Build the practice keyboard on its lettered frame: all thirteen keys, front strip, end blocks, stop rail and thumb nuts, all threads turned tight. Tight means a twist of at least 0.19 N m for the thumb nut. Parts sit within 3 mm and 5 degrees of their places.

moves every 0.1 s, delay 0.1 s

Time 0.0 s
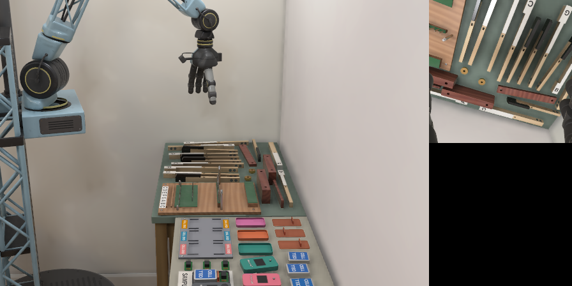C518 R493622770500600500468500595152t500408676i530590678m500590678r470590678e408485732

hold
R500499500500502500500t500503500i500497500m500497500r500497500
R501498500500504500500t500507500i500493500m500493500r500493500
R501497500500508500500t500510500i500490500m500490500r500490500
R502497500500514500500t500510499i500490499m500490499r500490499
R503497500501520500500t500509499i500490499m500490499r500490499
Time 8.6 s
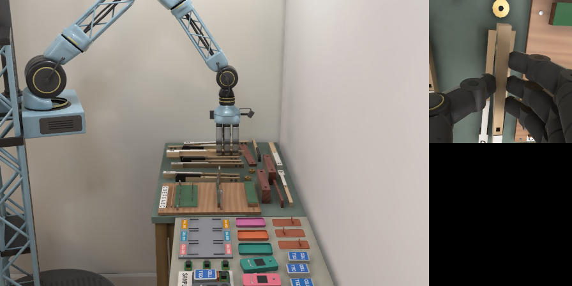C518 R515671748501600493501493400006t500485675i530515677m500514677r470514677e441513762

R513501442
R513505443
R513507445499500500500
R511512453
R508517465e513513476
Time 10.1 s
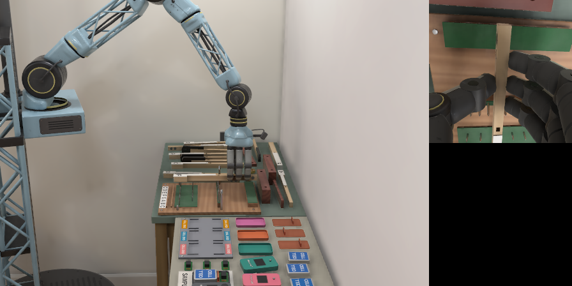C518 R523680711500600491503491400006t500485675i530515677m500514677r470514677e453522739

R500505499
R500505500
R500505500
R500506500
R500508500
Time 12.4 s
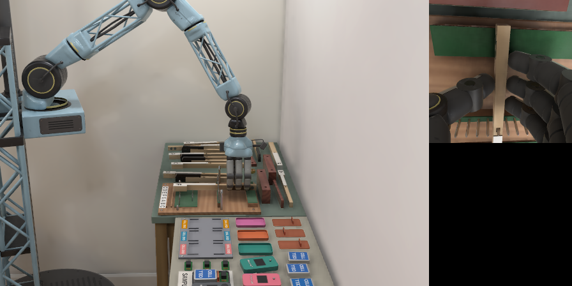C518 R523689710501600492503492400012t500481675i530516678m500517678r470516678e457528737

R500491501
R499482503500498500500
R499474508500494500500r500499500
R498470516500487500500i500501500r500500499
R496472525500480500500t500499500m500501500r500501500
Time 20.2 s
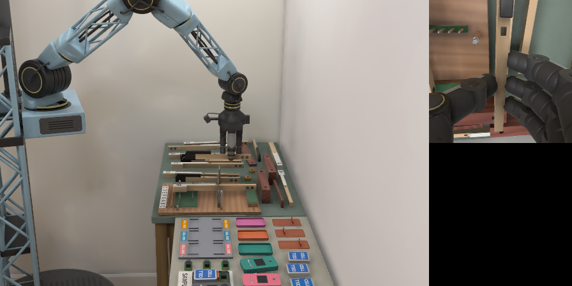C518 R518672737499600508501492600006t500485675i530514678m500514677r470514677e446522693

R506507443500498500500
R505511450
R504513459e497516474
R502514475e500514483
R501512487500500500500e502509492
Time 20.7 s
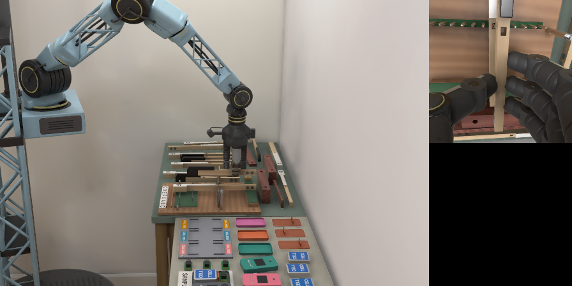C518 R521676710498600509499491600006t500485675i530514678m500514677r470514677e442529677

hold
R500502500
hold
hold
R499501500
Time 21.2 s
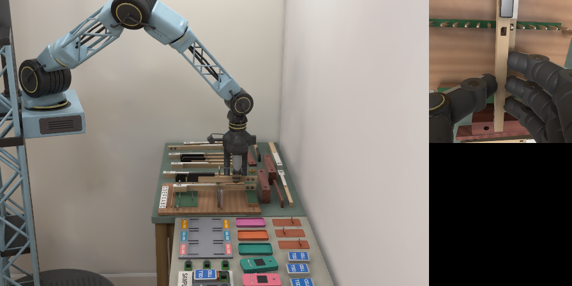C518 R521680706498600509499491600006t500485675i530514678m500514677r470514677e443531675

R499503500
R499505500
R500505500
R500505500500500499500
R500505500
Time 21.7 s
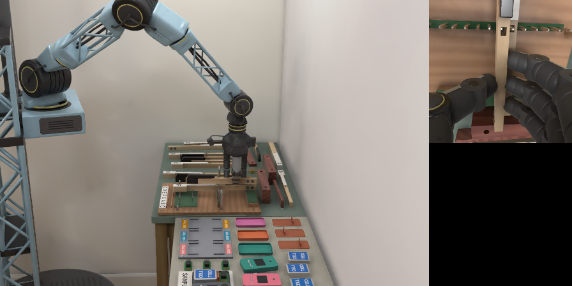C518 R521682706498600509499491600006t500485675i530514678m500514677r470514677e444532675

R499504501500500498500
R499503501500500496500
R498502500500500495500
R498501500500500495500
R499501500
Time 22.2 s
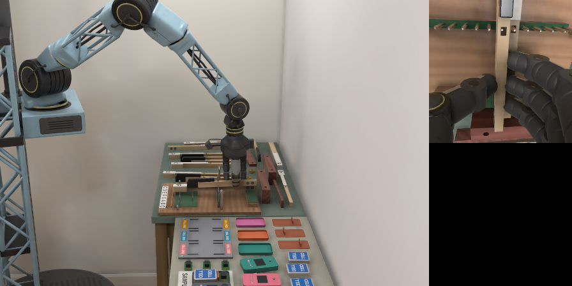C518 R520684706504600509498491600006t500485675i530514678m500514677r470514677e443531675

hold
Rt500526487i500484493m500485494r500484494
hold
Rt500520491i500488495m500489496r500488496
Rt500507498i500496499m500496499r500496499
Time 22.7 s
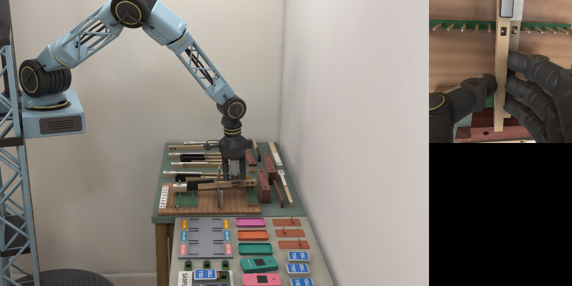C518 R520684706506599509498491600005t500485675i530514678m500514677r470514677e443530675

Rt500500499i500501500m500501500r500501500
Rt500500499
Rt500500499r500501499
Rt500500499i500501500m500501500
Rr500501500
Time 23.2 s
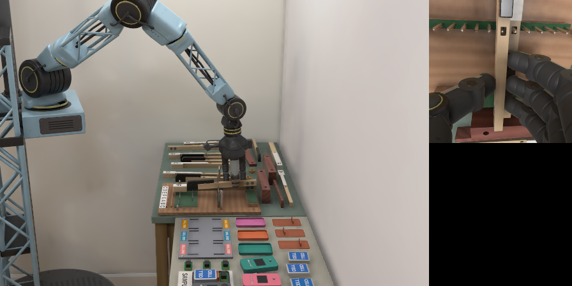C518 R520684706506599509498491600010t500482675i530515678m500516678r470516677e443531675

Rr500501500
hold
Rt500499501i500501500
Rt500498501m500501500
R500499500i500501500r500501501
R500495501t500498501i500501500
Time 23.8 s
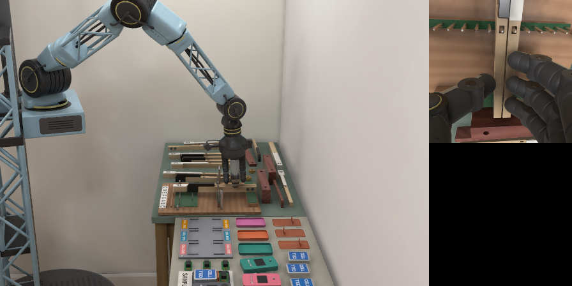C518 R520684706506599509498491600011t500482675i530517678m500517678r470517677e443530675

R501491504500498500500m500501500
R503492514500495500500
R505494526500491500500
R508496540500487501500
R510497550499484501500
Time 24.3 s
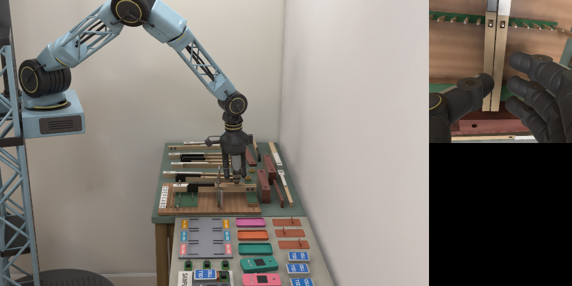C518 R521681712505599510491491599014t500480676i530517678m500518678r470518678e443530677

R512498555499482501500
R513498558500480500500
R512498559500480500500e521516522
R512499559499480501500
R512500560499480500500
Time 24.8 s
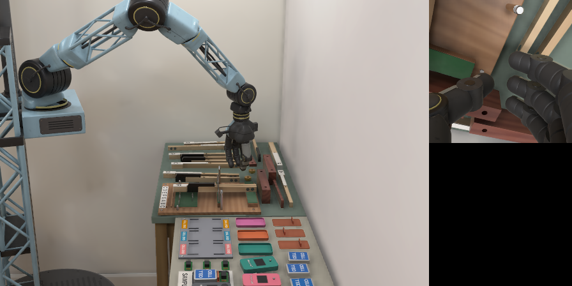C518 R528680743500600509456492589014t500480676i530518678m500518678r470518678e455537691

R512500560499480500500
R512499559499480500500
R512499559500480500500
R512500559500481500500
R512500559499481500500e518524536
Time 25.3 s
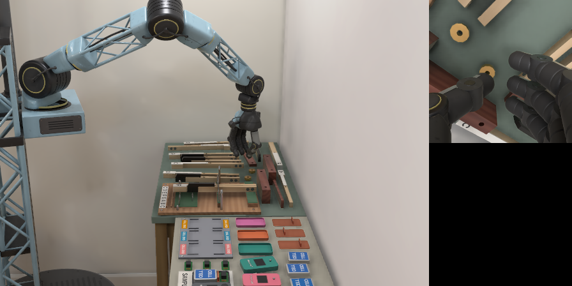C518 R534680771496600507429492570014t500480676i530518678m500518678r470518678e464545705

R513501560499480500500
R513501559499480499500
R512501559499480499500
R511501560499480499500
R512503560499481499500
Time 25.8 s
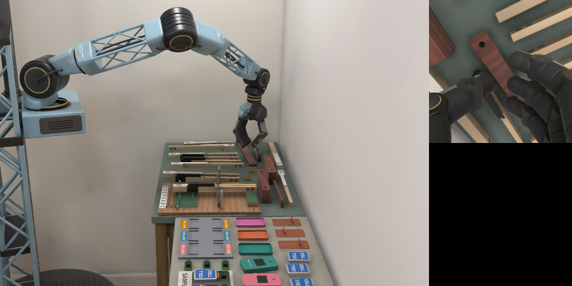C518 R541680805494600503408493537014t500480676i530518678m500518678r470518678e474561732

R512504558500481499500
R511504556500481499500e504534549
R510506552499482499500
R509508544499486499500
R507508534500489499500
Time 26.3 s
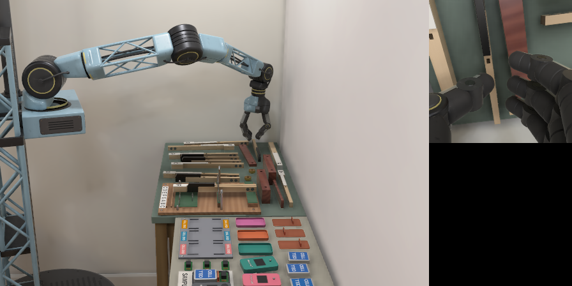C518 R546682832493600500401493507014t500480676i530518678m500518678r470518678e475575754

R504508521500493499500
R502508511500496499500
R501505505
hold
hold
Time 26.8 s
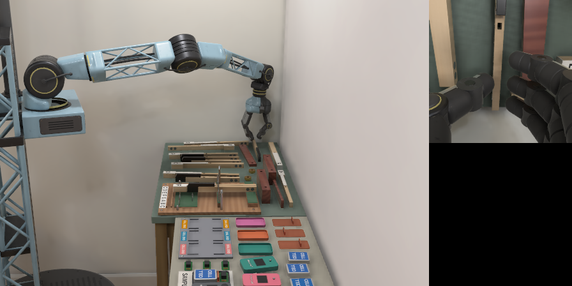C518 R548686843493600499400493495014t500480676i530518678m500518678r470518678e473584767

R500503499
R500507500
R501513500
R501517500
R500517500
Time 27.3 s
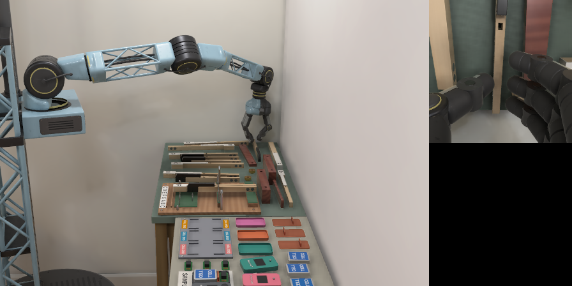C518 R548689843494600499400494495014t500480676i530518678m500518678r470518678e474586767

R500514500
R500511500
R500509500
hold
hold
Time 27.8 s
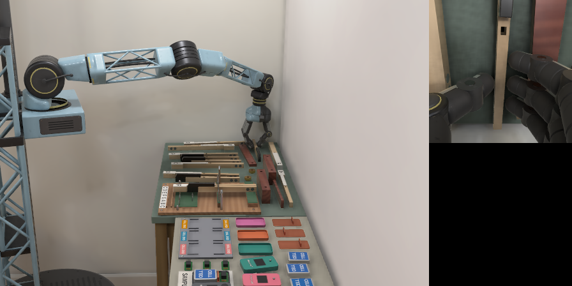C518 R548696843494600499400494495014t500480676i530518678m500518678r470518678e474590768

Rt500502500i500498500m500499500r500498500
R500500500t500505500i500495500m500496500r500494500
Rt500505500i500495500
Rt500505500i500495500m500495500r500494500
Rt500500499i500500499m500499500r500499499
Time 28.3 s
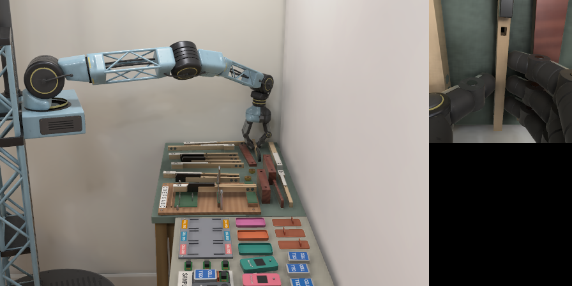C518 R548696843494600499400494495009t500483676i530515679m500515678r470515679e474590768

Rt500512495i500494497m500495498r500493497
Rt500523489i500488495m500490496r500488495
Rt500531484i500483493m500485494r500483493
Rt500529484
Rm500485494
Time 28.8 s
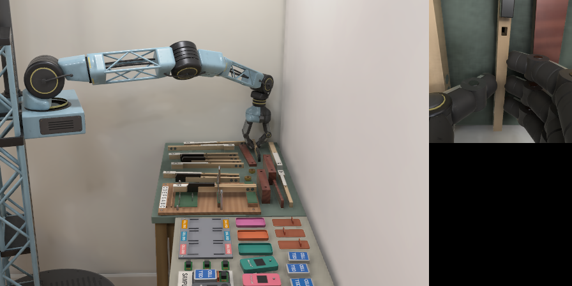C518 R548696843494600499400494495006t500485676i530514678m500514678r470514678e474590768

Rt500528485r500483493
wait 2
R500494500
R500487500
R500477499
R499469496500501500500e500479487
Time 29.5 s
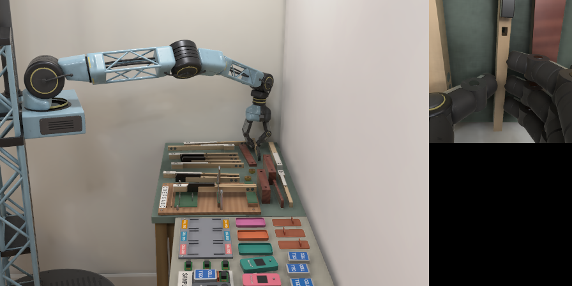C518 R548694843494600499400494495005t500485675i530514678m500514678r470514678e474589768

R497461487500505500500
R495456476500509500500
R491459463500514501500
R489466453500517501500
R488474446501520501500
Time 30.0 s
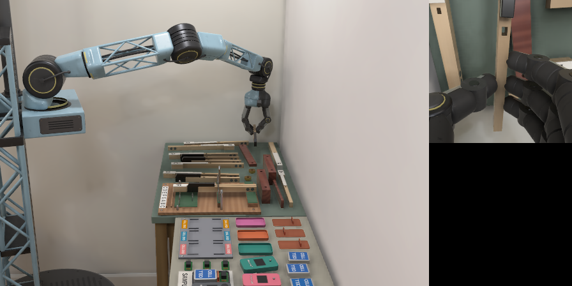C518 R546675834495600500400495507005t500485675i530514678m500514678r470514678e474571755

R487480443500522502500e492462447
R486486441500523502500e490467448
R486491440500522502500
R486494439500523502500
R486495440500523502500
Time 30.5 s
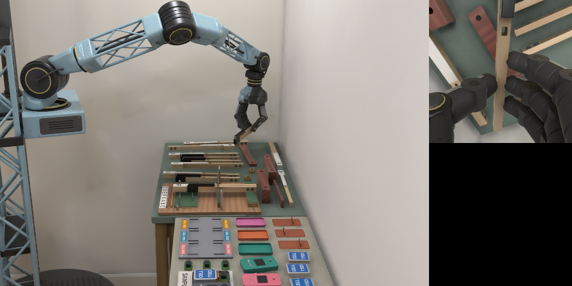C518 R539666805494600502410494544005t500485675i530514678m500514678r470514678e469550728

R486498440500523501500
R486499439500522501500e481477460
R486500440501523501500e481480461
R487502440501523501500e480481464
R486503441500522501500e480482468
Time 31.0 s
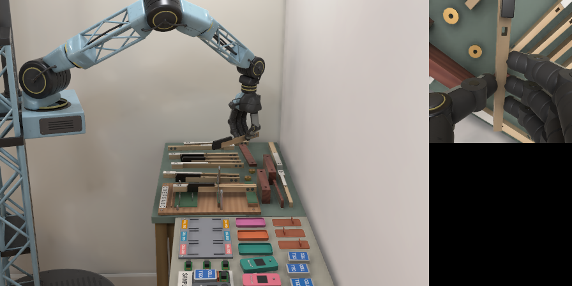C518 R532665773495600506436492577005t500485675i530514678m500514678r470514678e460536707

R486504441500522501500e480484471
R486506441500522501500
R486508442501522501500
R487512445500521501500
R489516450500519501500
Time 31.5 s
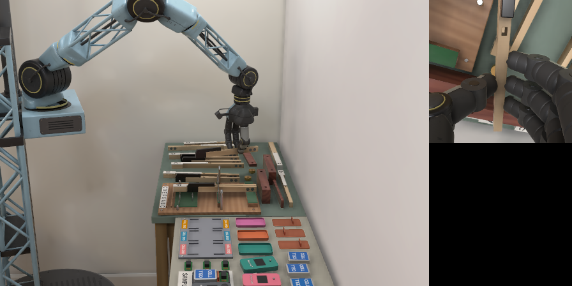C518 R525668742497600509472491596005t500485675i530514678m500514678r470514678e449527691

R491521461500515501500
R493522472500511500500
R496519485500506500500m500484493
R498514493
R500507498
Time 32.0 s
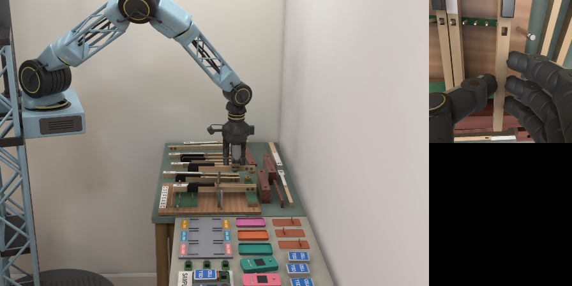C518 R520678724499600510496490599005t500485675i530514678m500514678r470514678e446529684

hold
hold
R499502501
R499505500499501500500
R500505500
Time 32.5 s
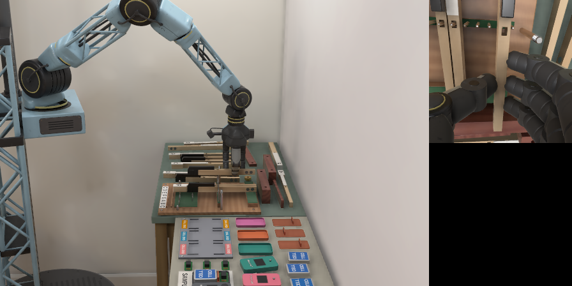C518 R520680724499600509497491599005t500485675i530514678m500514678r470514678e447530684

R500504500500500499500
R500505501
R500506500
R500507501
R500508500
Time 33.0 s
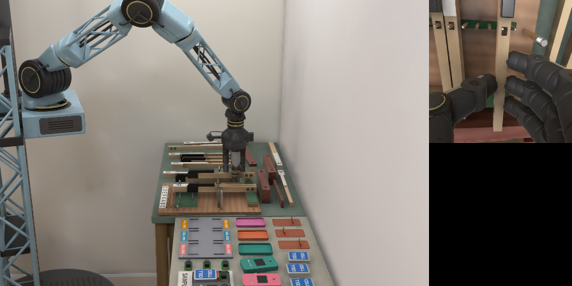C518 R520683723500600509497491600005t500485675i530514678m500514678r470513678e448531684

R500509500
R500509500
R500509500
R500508500
R500506500e502506496
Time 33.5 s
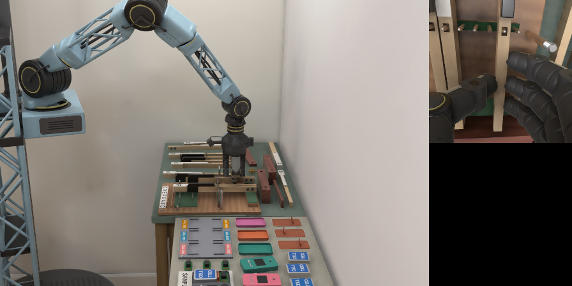C518 R521688724500600509497491600005t500485675i530514678m500514678r470513678e450534685

R499502500e501504496
Re500501498
hold
Rt500521490i500488495m500488495r500487495
Rt500507497i500496498m500496498r500495498
R500500500t500499500i500501500m500501500r500501500
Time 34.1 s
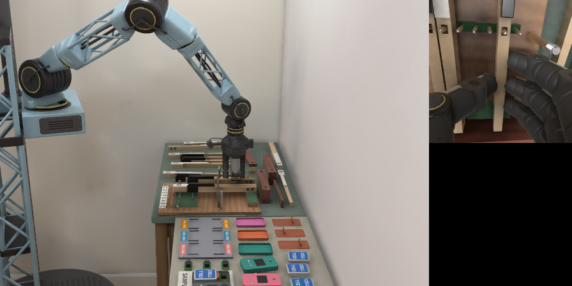C518 R520689724499600509497491600006t500485675i530514678m500514678r470514678e451535684

hold
Rm500501500r500501500
Rt500499500i500501500
Rt500498500i500502500m500502500r500502500
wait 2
Rr500502500
Rt500499500
Rr500501500
hold
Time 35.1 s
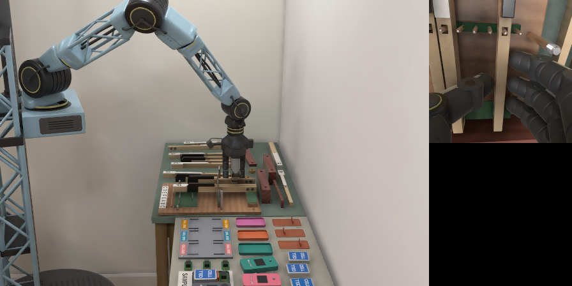C518 R520689724500600509497491600014t500480676i530518678m500518678r470518679e451535684

hold
R500494500
R500487500t500499500i500501500m500501500r500500499
R500476502
R499466505
R499456512
R497452520
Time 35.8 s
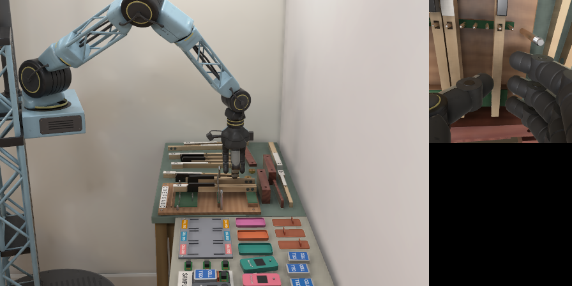C518 R520680724500600509497491600015t500480676i530518678m500518678r470518678e447529684

R495460535
R494473547499499501500
R494486556
R493495559
R492500559e510499532
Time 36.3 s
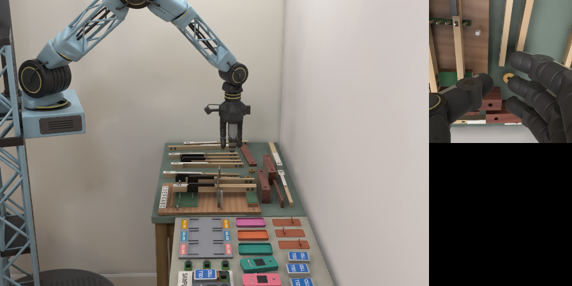C518 R518663744499600508496492600015t500480676i530518678m500518678r470518678e443518696

R492501559499499500500e511501533
R493501559
R493501559
R492503558
R492506558500499499500
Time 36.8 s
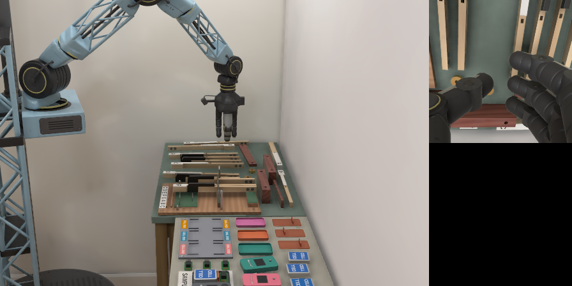C518 R514663774499600507495493600016t500480676i530518678m500518678r470518678e448518714

R493511557
R493517556499499500500
R494526551
R494533544e517525534
R496536530500500499500e516525526
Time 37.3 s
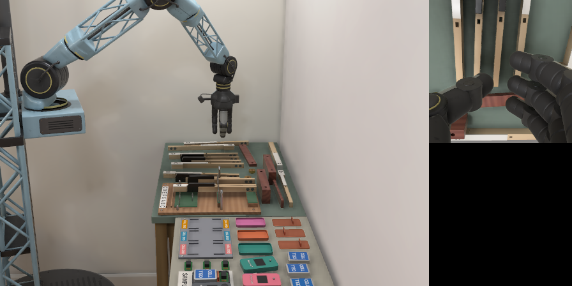C518 R510670804499600505494495600016t500480676i530518678m500518678r470518678e455524736

R498535517
R500526508
R499517503
R499507500
hold
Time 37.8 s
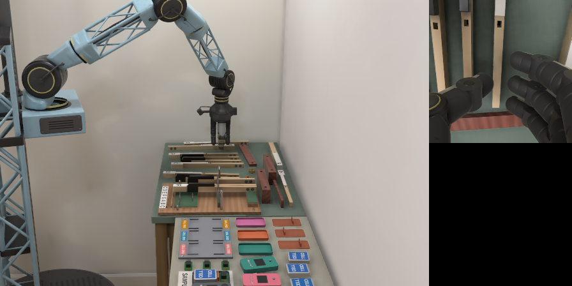C518 R509686813500600505494495600016t500480676i530518678m500519678r470518678e461534745

hold
R501503500
R502507500
R503513500
R503517500
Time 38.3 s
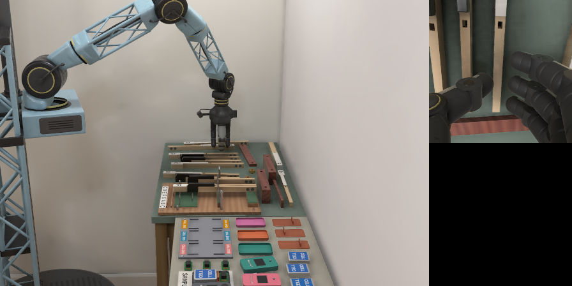C518 R510689813500600505494495600016t500480676i530518678m500519678r470518678e462537746

R503517500500499500500
R502515500
R501511499
R500509499
hold
